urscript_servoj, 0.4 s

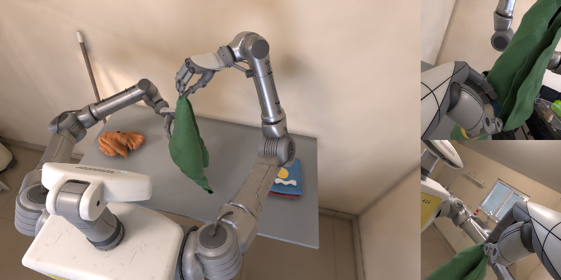R joints 73 34 -7 94 137 -95 -27, 496 -48 572, -33 47 -82, -47 67 57, 0, tips 19 50 131, 19 62 136, 6 58 135, -11 55 132. L joints 63 41 -49 89 144 -75 -4, 515 7 304, -86 -28 -42, -25 96 -13, 35, tips 14 -25 134, 25 -76 135, 6 -77 136, -11 -77 131. Torso joints 821. Base. Camera -73 -248 1104, 60 13 -79, 22 -98 1
servoj([1.2807, 0.5959, -0.1275, 1.6347, 2.3953, -1.6596, -0.4680]) # right
rq_move(255) # right
set_thumb([0.019, 0.050, 0.131]) # right
set_index([0.019, 0.062, 0.136]) # right
set_middle([0.006, 0.058, 0.135]) # right
set_ring([-0.011, 0.055, 0.132]) # right
servoj([1.1024, 0.7182, -0.8582, 1.5473, 2.5094, -1.3144, -0.0745]) # left
rq_move(169) # left
set_thumb([0.014, -0.025, 0.134]) # left
set_index([0.025, -0.076, 0.135]) # left
set_middle([0.006, -0.077, 0.136]) # left
set_ring([-0.011, -0.077, 0.131]) # left
set_torso([0.821])
set_base([0.000, 0.000, 0.0000])

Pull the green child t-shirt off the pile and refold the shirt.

set_thumb([0.022, 0.076, 0.117]) # right
set_index([0.021, 0.040, 0.126]) # right
set_middle([0.006, 0.050, 0.130]) # right
servoj([1.0976, 0.7181, -0.8592, 1.5490, 2.5069, -1.3136, -0.0777]) # left
rq_move(163) # left
set_thumb([0.014, -0.024, 0.134]) # left
set_index([0.025, -0.077, 0.135]) # left
set_middle([0.006, -0.078, 0.136]) # left
set_ring([-0.011, -0.078, 0.131]) # left
set_base([0.000, 0.000, -0.0002])
